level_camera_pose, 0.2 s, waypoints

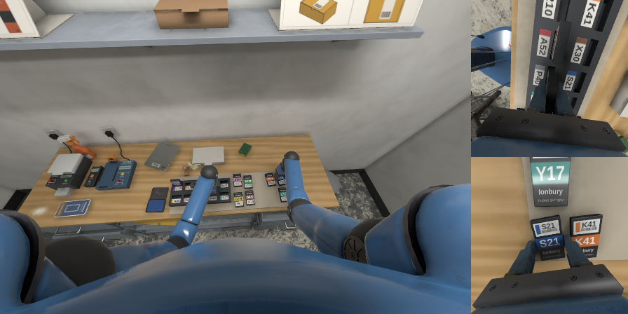R 290 912 433, 0 100 0, -97 0 -23, 57. L -132 855 317, -7 100 0, -7 0 100, 18. Base. Camera 947, 0 84 54, 100 0 0
R573728358500600500403500477057 L467714329493600500493500600018 B500500500

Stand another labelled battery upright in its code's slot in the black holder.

R573728358499600499402499478057 L467714329499600500493500600014
